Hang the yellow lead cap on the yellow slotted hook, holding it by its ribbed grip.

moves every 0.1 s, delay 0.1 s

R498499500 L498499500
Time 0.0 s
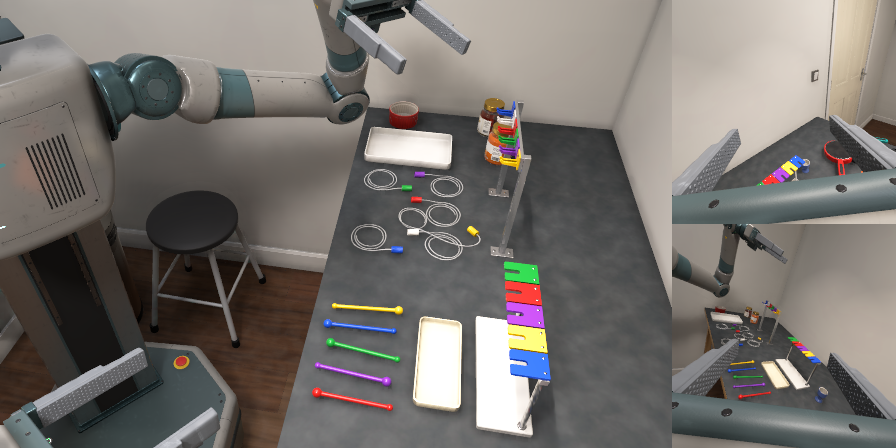C542 R459632335568514572573481435128e349672313 L538591448561522424423492437128e503654532

L500505503501500501500
L503515508502500503500
L507531516504501505500
R499499501 L511546523507501507489
R499499501 L514556528508501509500
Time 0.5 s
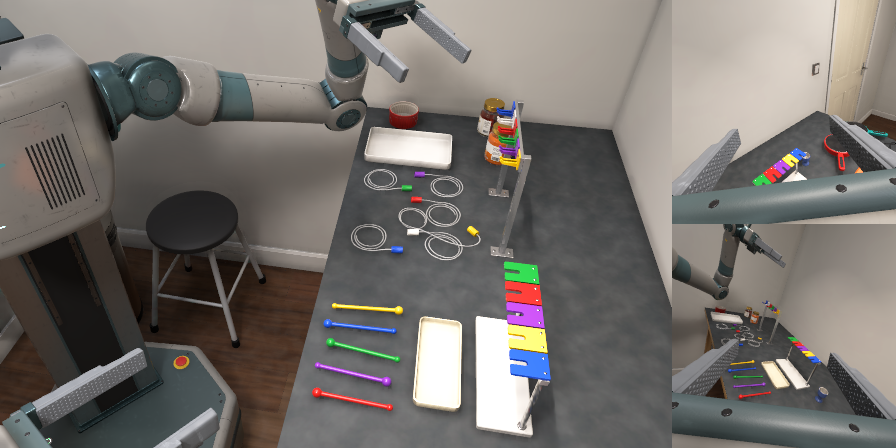C542 R459632335568514572573481435128e349672313 L539598451559526424423491437128e502658531

L515560530509500509490
L515561530509500509500e475534508
L515561531509501508491e471530515
L515561532508501508500e470528515
L516561532508501507491e468524519
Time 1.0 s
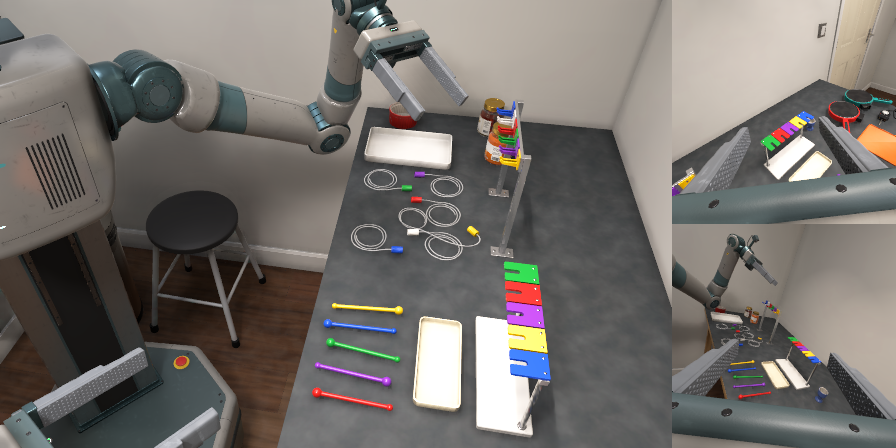C542 R459632335568514572573481435128e349672312 L547626465553544427423489437099e490676533

L517561532508500506500e467520521
L517560531508500506491
L517559532507501505500
L518559531507501504491
L518560531507501503500
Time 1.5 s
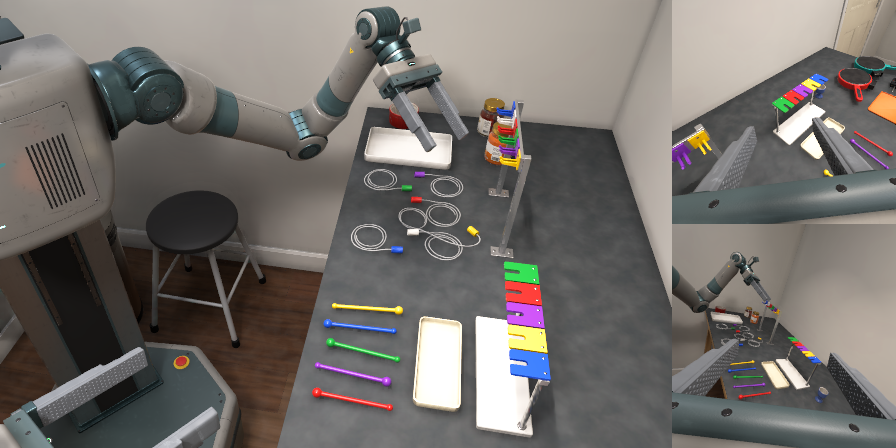C542 R459632335568514572573481435128e349672313 L554650477548554431423489437072e480684538

L519559531507501503491
L519558531506502502500
L520558530505502502491
L520559529505502501500
L522558529505502500491e491508499
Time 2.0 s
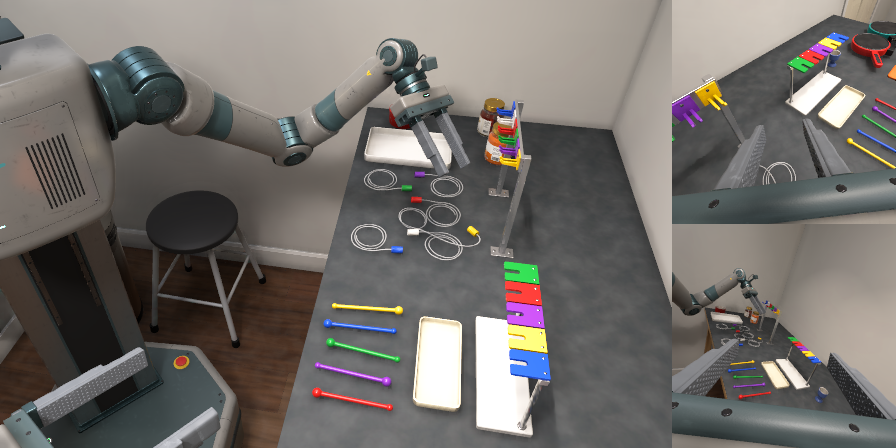C542 R459632335568514572573481435128e349672313 L563675490544562435421491439054e471690540

L522558528505503500500e495506498
L524557528504503499500e499504497
L525556527504503498500e501502497
L526556526503503497500e505500495
L525552523503503497500e508498494
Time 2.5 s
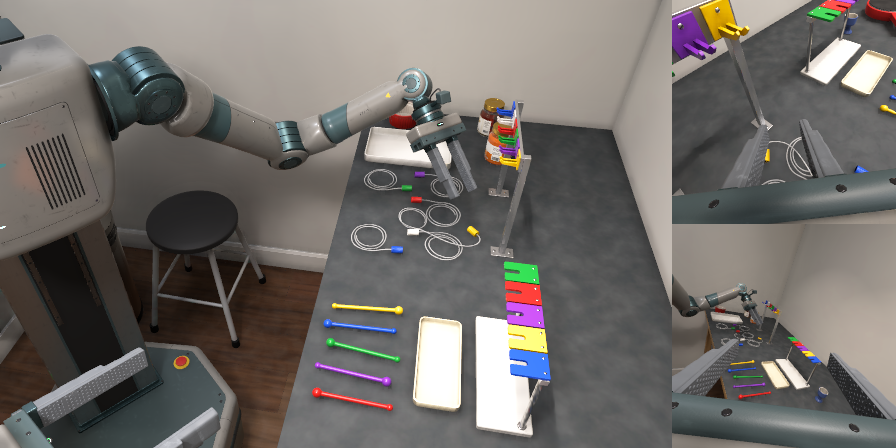C542 R459632335568514572573481435128e349672312 L574700501541565436418495443045e469692540

L523546520502503497500
L519535516502502497500
L514525511501502497500
L508514507
L504506503
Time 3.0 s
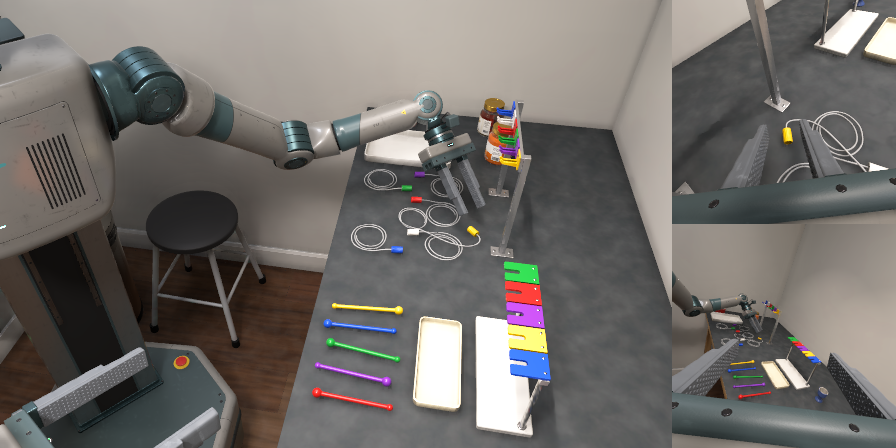C542 R459632335568514572573481435128e349672313 L583718508540564435415499447045e473691538

hold
hold
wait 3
L498498501
L497497501
hold
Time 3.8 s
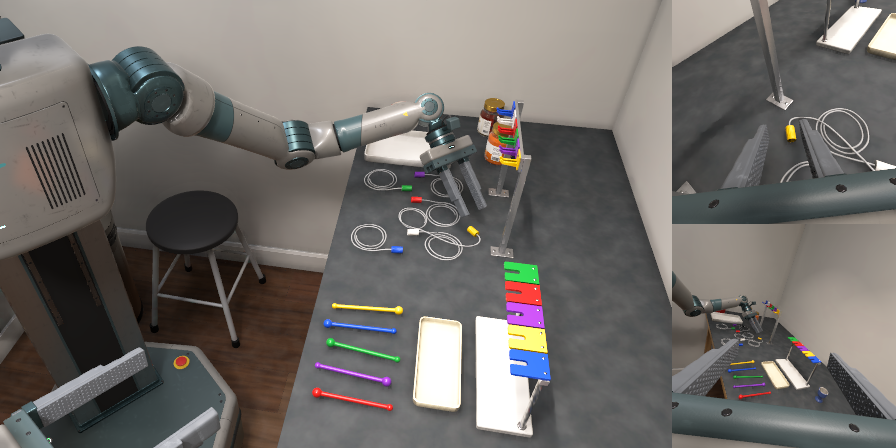C542 R459632335568514572573481435128e349672313 L584719509541564435416500446045e474690537

L498497500
hold
hold
L500505495500500500493
L501513490500500500487
L501518487
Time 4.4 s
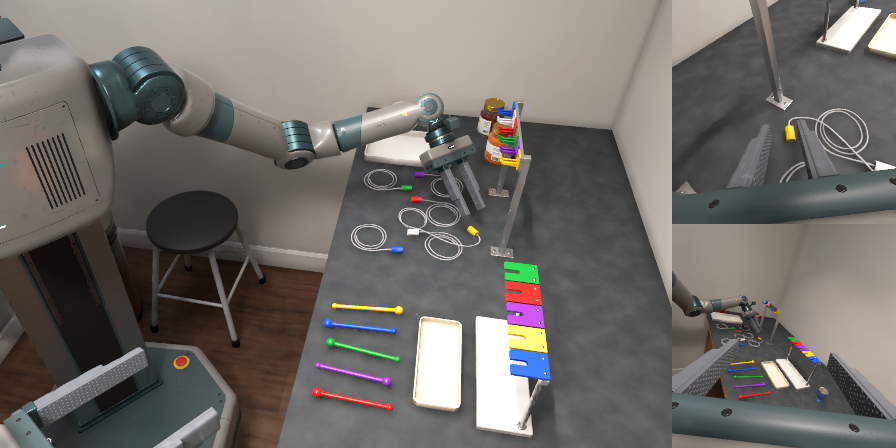C542 R459632335568514572573481435128e349672313 L583719508541564435415500447032e473690537

L501519487
L500518489
L500515493e499507490
L499511497e500506492
L499507499
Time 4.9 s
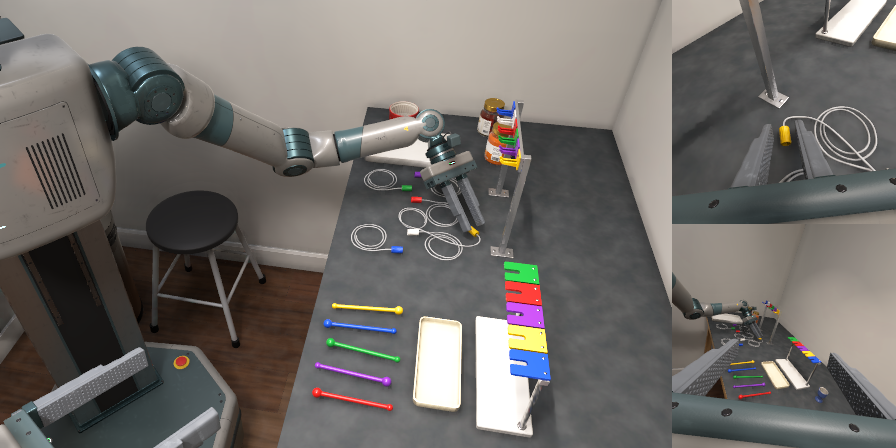C542 R459632335568514572573481435128e349672313 L584727504541564435416500446032e473693534

hold
hold
hold
L499499500500499499468
hold
hold
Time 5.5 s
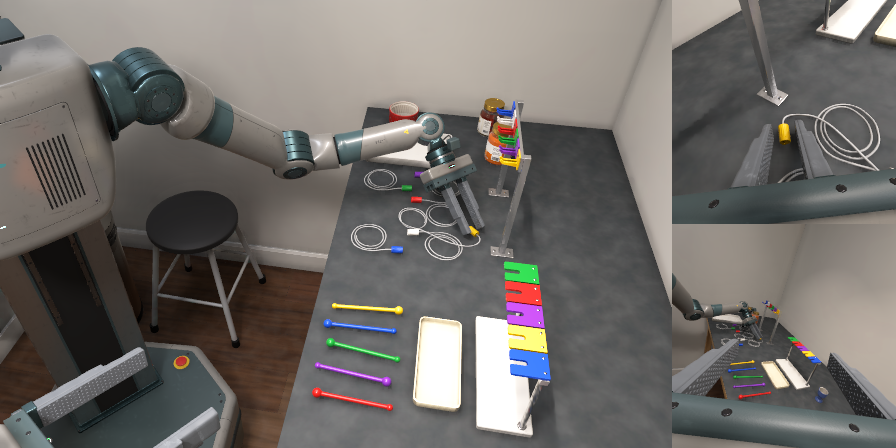C542 R459632335568514572573481435128e349672312 L584729504541564435416500446027e473694533

L498498500500500500500
hold
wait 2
L498492500501501499500
L496485501502502497500
L494475500505505492500
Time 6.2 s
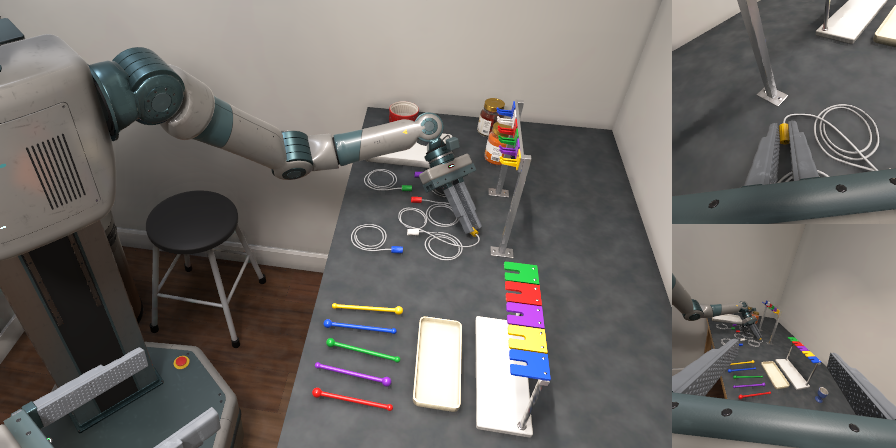C542 R459632335568514572573481435128e349672312 L584728504541564436416501446014e473695533

L491469500509508487500
L490464499513512482500e488500511
L490462499516515479500e488499512
L490462497518516477500
L491463497519517477500
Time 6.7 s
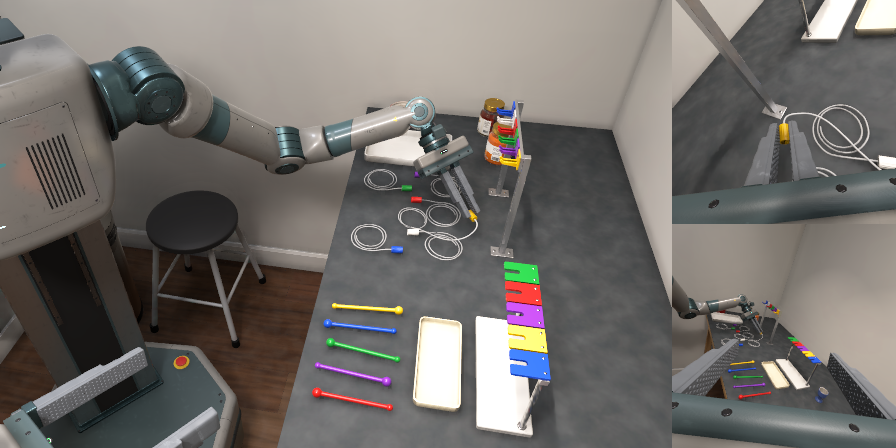C542 R459632335568514572573481435128e349672312 L581715503547565440412528462014e468694538

L491464497520517477500
L491464497520517478500
L491465496521517479500
L492466496522517480500e497488514
L493467496523517480500e499486514
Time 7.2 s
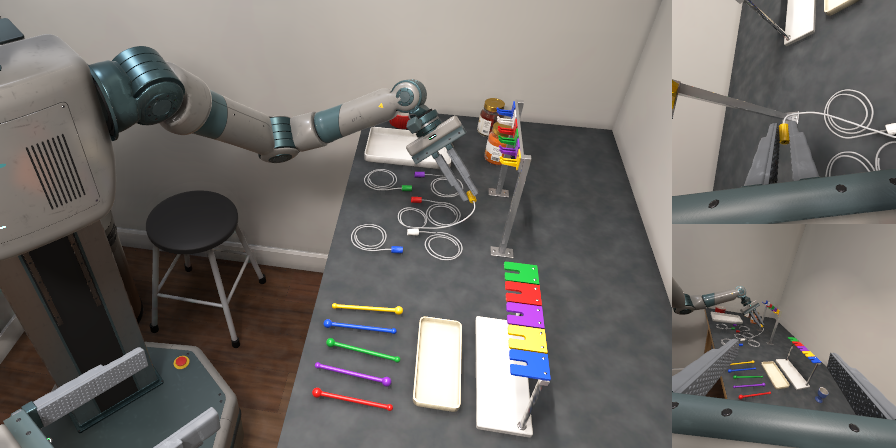C542 R459632335568514572573481435128e349672312 L578700502554566448422562497014e464691545

L494467496524517481500e501484514
L494468496525517482500
L495469496526516483500
L496469496526517484500
L497470496526517485500
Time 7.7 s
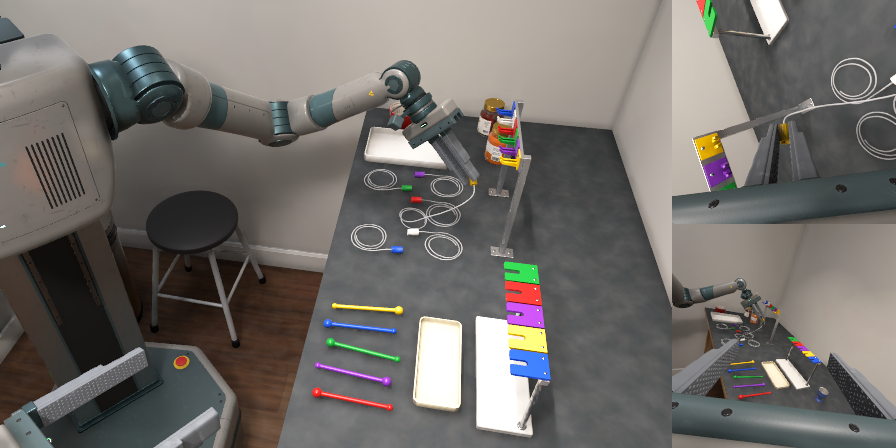C542 R459632335568514572573481435128e349672313 L576686500561568459448574543014e464682553

L498471496527517487500
L499472495527517488500
L500473495528517489500
L502474495528518490500
L503476496529518492500
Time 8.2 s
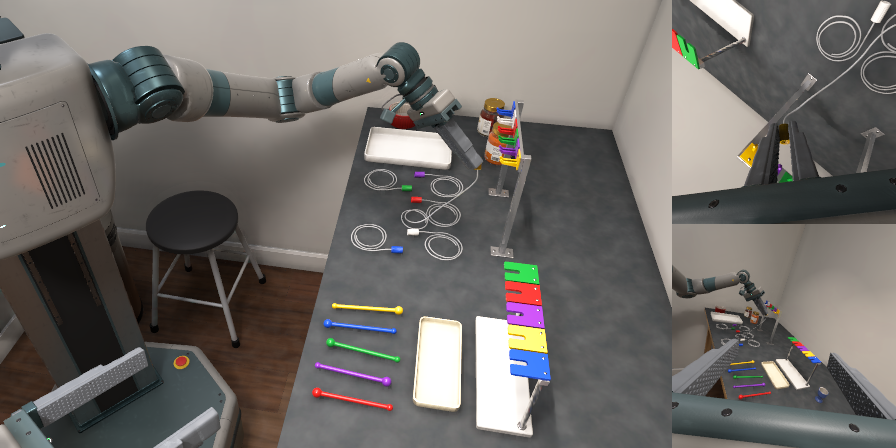C542 R459632335568514572573481435128e349672313 L576676499565570470473558577014e468672558

L505477496529518493500
L507479496529518495500
L509481497529518496500
L509484497526517498500
L509488498523515499500
